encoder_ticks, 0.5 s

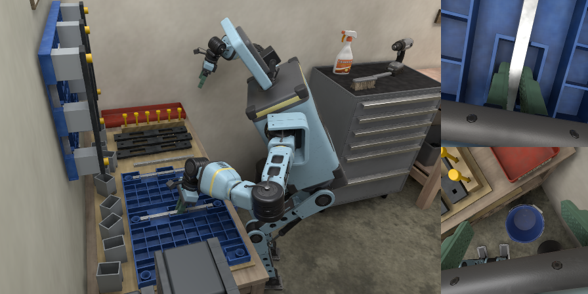R joints 143 76 -86 124 -87 92 44, 457 -350 230, 37 3 -93, 9 -100 0, 110. L joints 112 84 -91 129 -116 76 71, 438 416 29, 31 13 -94, 39 -92 0, 14. Torso joints 347. Base. Camera 251 1359 974, 4 -83 -56, -100 -8 5
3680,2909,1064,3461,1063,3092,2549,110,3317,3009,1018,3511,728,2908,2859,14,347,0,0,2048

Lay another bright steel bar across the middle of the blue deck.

3680,2909,1064,3461,1063,3092,2550,110,3320,3009,1023,3512,733,2914,2857,24,347,0,0,2048
